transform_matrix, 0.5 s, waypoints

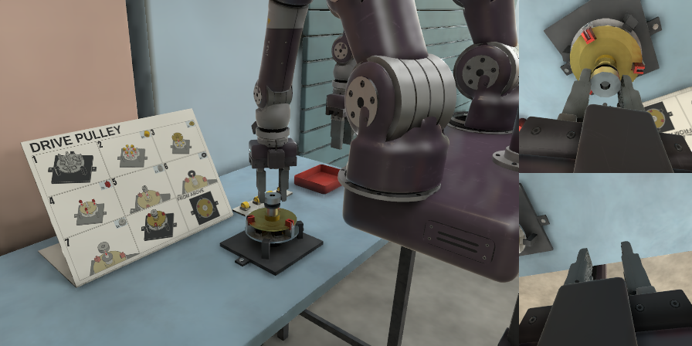R 375 -204 1037, 0 0 -100, 1 -100 0, 40. L 388 47 967, 0 -1 -100, 61 79 -1, 37. Base. Camera -162 676 1344, 64 -68 -36, -73 -68 0
right matrix: 1.000 0.008 0.003 0.375 0.008 -1.000 -0.003 -0.204 0.003 0.003 -1.000 1.037; gripper: 0.040
left matrix: -0.794 0.607 -0.003 0.388 0.607 0.794 -0.006 0.047 -0.001 -0.006 -1.000 0.967; gripper: 0.037
base: 0.000 0.000 0.000

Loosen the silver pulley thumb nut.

right matrix: 1.000 0.008 0.004 0.374 0.008 -1.000 -0.004 -0.203 0.004 0.004 -1.000 1.037
left matrix: -0.802 0.597 -0.011 0.387 0.597 0.802 0.003 0.048 0.011 -0.004 -1.000 0.969; gripper: 0.052
